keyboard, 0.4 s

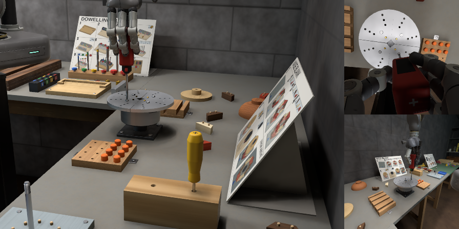R -125 201 1185, 7 99 -11, -13 -10 -99, 38, tips 0 -26 175, 30 21 177, 0 35 179, -30 21 177. Camera 478, 1 33 95, 100 -3 0

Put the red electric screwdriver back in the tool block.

> d2 r20 s8 q1 x15
